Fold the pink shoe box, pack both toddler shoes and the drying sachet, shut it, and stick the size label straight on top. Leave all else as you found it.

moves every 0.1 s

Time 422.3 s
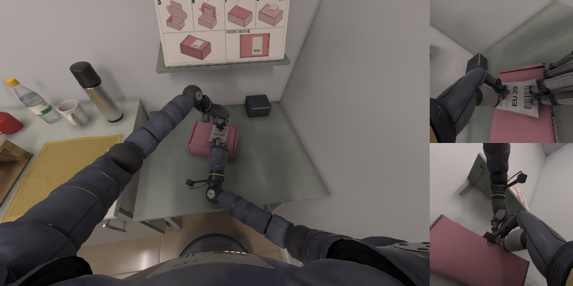C555 R502644352509530595505405529000t515540624i524550626m506551625r490543556l478542551e561632255 L506642371500600500405500468000t516453622i526453624m506452624r490458559l479459554e438596301 E497554

L497504484t503476487i494510495r500499498l500499498
L498511491r500499498l500500498
L499513496
L500511499l500500499
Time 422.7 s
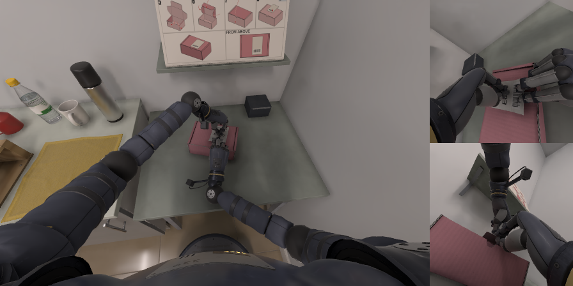C555 R502644352509530595505405529000t515540624i524550626m506551625r490543556l478542551e561632256 L505645366500600500405500468000t516453622i526453624m506452624r490457557l478458551e435600298 E497554

Rm500495497 L500507500t502479490i494509496m498511494r499499498l500499499
Lt502488494i496504498m498506497l500499498
Lt501499498i498500500m498501500r500499498
Lt500504500i500498501m498498501r500500499l501500500
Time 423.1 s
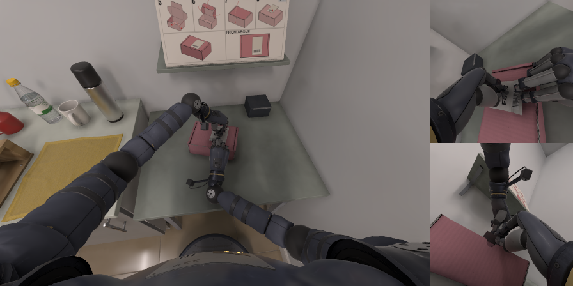C555 R502644353509530595505405529000t515539624i524550626m506550625r490543556l478542551e561632256 L505646366500600500405500468000t515454622i524452625m505452624r490456555l478457549e435600298 E497554

Lt501503500r500501502l501501502
Lt501501500r500502504l501502504
Rt501511496i499496499m499497499 Li501497501r500502504
Rt500504499i500499500m500499500 Lr500501503l501501503
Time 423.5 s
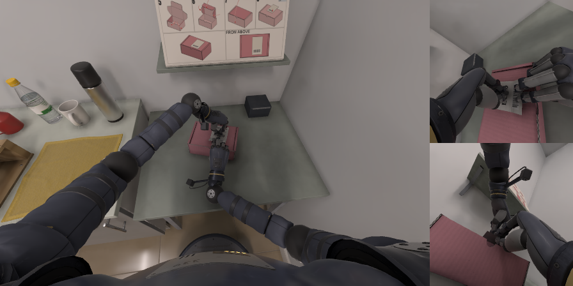C555 R502644353509530595505405529000t515539624i524550626m506550625r490543556l478542551e561632256 L505646366500600500405500468000t514457622i524453625m505451624r490458558l478459552e435600298 E497554

R499499499t500499500i500501500m500501500 Lt501500500i502497501
Rt500498500i500502500m500502499 Lt500501499r500500501
Rt500497500i500505501m500504500
Rt500496499i500505500m500505500 Li501496501
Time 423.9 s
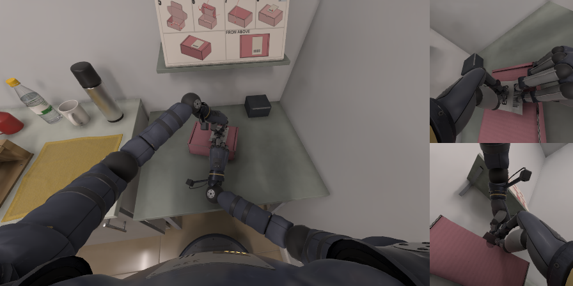C555 R502644352509529595505404529000t514537624i524550626m506552624r490543556l478542551e561632256 L505646366500600500405500468000t514457622i524453625m505451624r490458560l479460554e435600298 E497554

Rt501494500i501512501m500506501r500498504l501498502
Rt501494500i500510500r500499504l500499503
Rt501493500i500507499m500503500r500498507l501498506 Lm500497502
Rt501493501i500502499l500499503 Li502495502
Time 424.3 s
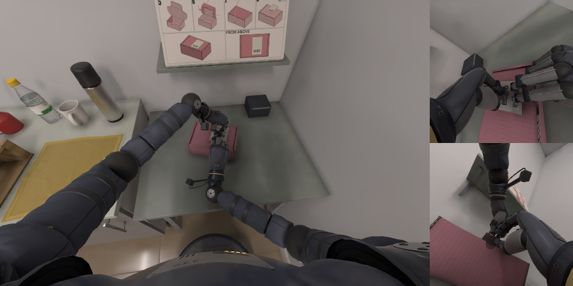C555 R502643353509529595505404529009t515535623i523560626m506559625r490541560l478540555e561632256 L505646366500600500405500468000t514458621i524453624m505452624r490458560l479460554e435600298 E497554

Rt501492501m500501500r500500503
R499503499i500499500r500500502l500500502
Rt501492501r500500502
Rt501492501r500500502 Lt500501500
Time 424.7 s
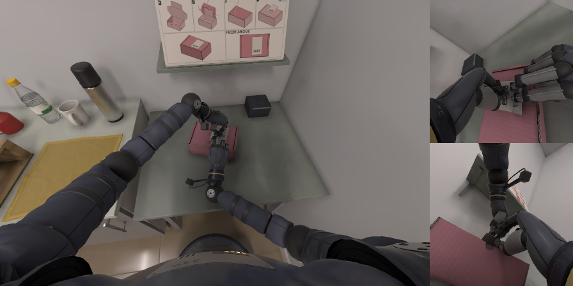C555 R502643353509529595505404529010t515534623i524560626m506560625r490540565l478539558e561632256 L505646366500600500405500468000t514458621i524453625m505451624r490458560l479460554e435600298 E497554

R499503497t502491502l501500502
R497502487r500500501e503501494
R496501475t502486501i500506500m500505500e505502487
R497499468498499500500t502478499i500514500m500514500e510503479
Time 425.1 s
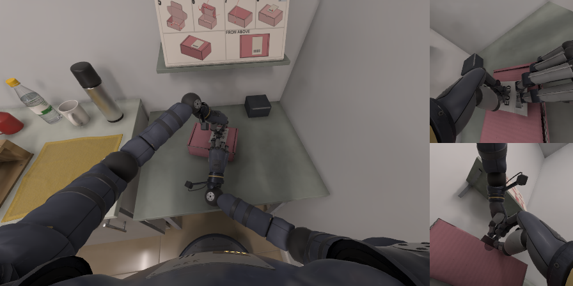C555 R501642348509529595505404529017t516529625i523561626m506561625r490540566l479539560e562633253 L505646366500600500405500468000t514459621i524453625m505452624r490458560l479460554e435600298 E497554

R502494466496498500500t501468497i500521500m500520500e517503475
R514485466491497500500t500463496i500520500m500520500e530500469 Lm499496502
R525476468487495501500t499472496e542495466
R530470469486494502500t500502501e546490467
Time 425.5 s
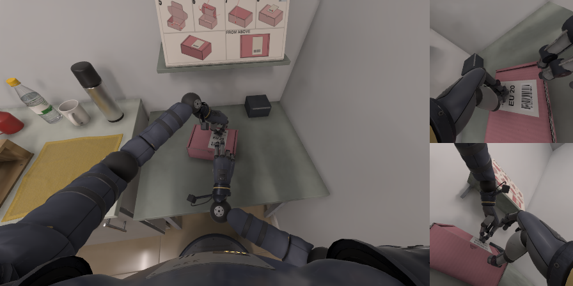C555 R507636333504542591504409541077t517491621i524584626m506584625r490540566l479539560e575632241 L506646366500600500405500468000t514459621i525452625m504451624r490458560l479460554e435600298 E497554

R528471471487494502500t500515503 Lm500497502
R516482483492496501500t500516503
R505494495t499509501 Lt500499500m500498502
Li501497501
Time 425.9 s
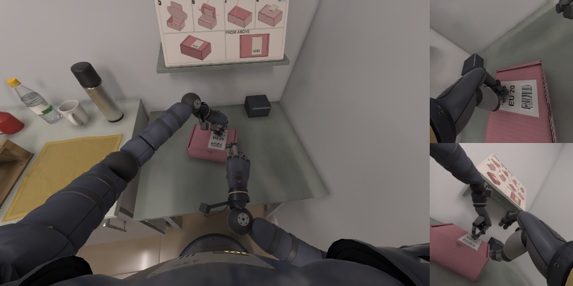C554 R514628324497553585503415553064t516506625i524585626m506585625r490540566l479539560e586629233 L505646367500600500405500468000t514459621i525452625m504451624r490458560l479460554e435600298 E497554

Rt499501500
hold
Lm500498501
L499501499t499499500
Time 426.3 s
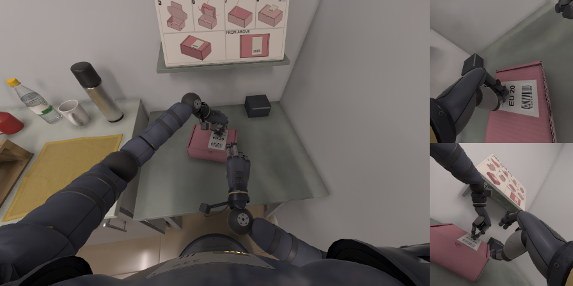C555 R514628324498553585503415553062t515508625i524585626m506585625r490540566l479539560e586629233 L505646366500600500405500468000t514458622i525452625m504451624r490458560l479460554e435600298 E497554

L498491497
L498485490500499500500i500499500e486499498
L497486480
L495493473t500490496i498506497m500505497r500500501
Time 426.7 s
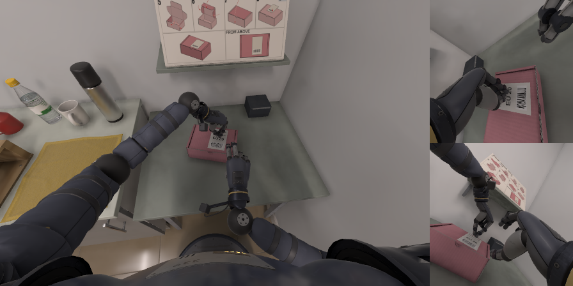C555 R514628324498553585503415553062t515508625i524585626m506585625r490540566l479539560e586629232 L504641360500600500405500467000t514457622i525450625m504450625r490458560l479460554e430601296 E497554

L495496473500499500500t499496499i499503499m501502499r500499497l500500498
L496503478t499501500i499500500m501500500r500499497l500499498
R500500501 L498513485499500500500t499501501r500500499l500500499
L499517492r500501501l500500501
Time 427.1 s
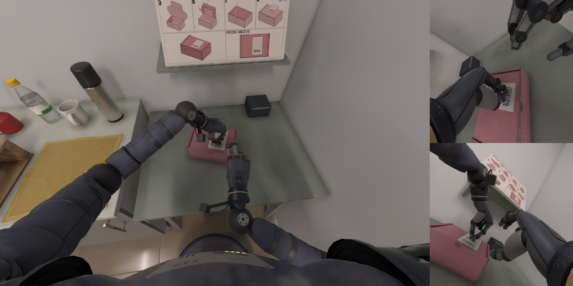C555 R514628324498553585503415553062t515508625i524585626m506585625r490540566l479539560e586629232 L503643352500600500406500466000t514457622i524450625m505450625r490458558l478459553e423605291 E497554

L500515496t499500500r500501502
L499510499i500501500l501500501
Ll501500501
L499505500i500501500
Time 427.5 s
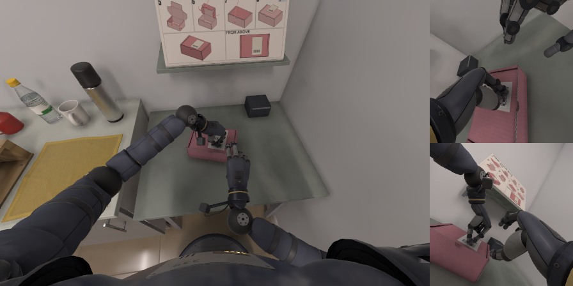C555 R514628325498553585503415553062t515508625i524585626m506585625r490540566l479539560e586629233 L503646351500600501406500467000t514458622i524451625m505450625r490459560l479460554e423607290 E497554

hold
hold
hold
R506498497499499500500t500491500i500509500m500510500 L497491499
R512496494498498500500t500483499i500518499m500518500 L493477499t499500500i500499500m500499501
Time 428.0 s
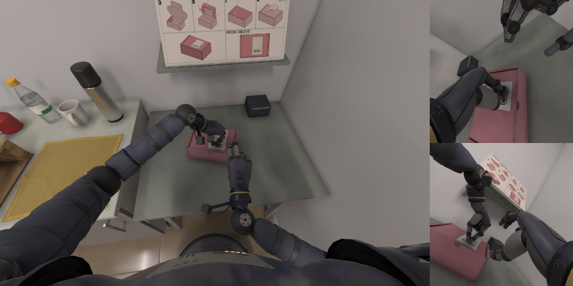C555 R515628324497553585503415553067t515506625i524588626m506588625r490540566l479539560e588628232 L502645351500600500406500467000t514458622i524451625m505450625r490459560l479460554e423606290 E497554

R514495492t500482498m500518500 L482470498t499513503i503488503m500486504r500500502l500500501
R514496491499499500500i500508499m500511500 L469473495t499534504i504465504m501466505r500500503l500501504
R513496491498498500500i500504499 L460474494t500551500i503450500m500450501r500500504
R512496492 L457475493t501541497i498460496m500463498r500500502l500501503
